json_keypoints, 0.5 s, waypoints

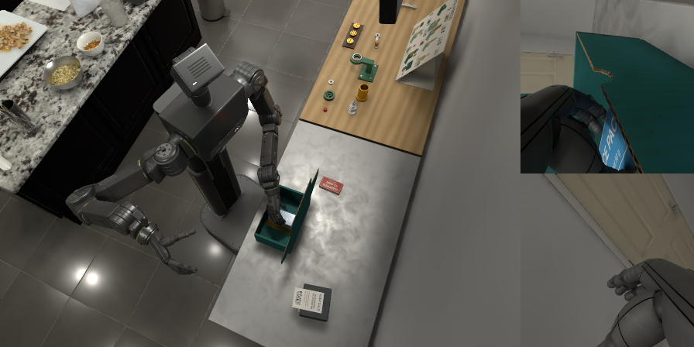R 386 -398 624, 71 68 -20, 66 -74 -15, 81, tips 13 -10 103, 18 89 104, 3 90 105, -11 90 102, -24 88 86. L 398 -40 80, 63 13 -77, -26 97 -4, 53, tips 13 -7 104, 18 -75 105, 2 -71 104, -10 -68 102, -23 -69 92. Base. Camera 730 -412 1549, -33 29 -90, 78 62 -9
{"right": {"points": [301.3, -478.8, 648.2, 353.3, -360.7, 631.4, 419.6, -434.9, 616.7], "thumb": [12.5, -10.4, 103.3], "index": [17.8, 89.0, 104.3], "middle": [3.3, 89.6, 105.3], "ring": [-10.6, 89.9, 102.2], "little": [-23.6, 87.8, 85.8]}, "left": {"points": [322.6, -56.0, 172.2, 388.7, -4.7, 78.7, 407.5, -75.5, 81.9], "thumb": [13.0, -7.3, 104.4], "index": [17.6, -75.1, 105.4], "middle": [2.3, -71.5, 104.5], "ring": [-10.5, -67.6, 102.4], "little": [-23.0, -68.6, 91.6]}, "base": [0.0, 0.0, 0.000]}

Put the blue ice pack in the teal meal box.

{"right": {"points": [301.8, -478.9, 648.2, 353.8, -360.9, 631.3, 420.2, -435.0, 616.7]}, "left": {"points": [323.4, -56.3, 170.9, 386.3, 5.2, 76.9, 410.4, -84.8, 80.3], "thumb": [12.9, 2.7, 104.4], "index": [17.1, -82.5, 105.5], "middle": [3.2, -82.8, 105.3], "ring": [-10.5, -81.2, 102.4], "little": [-23.2, -81.1, 89.6]}}
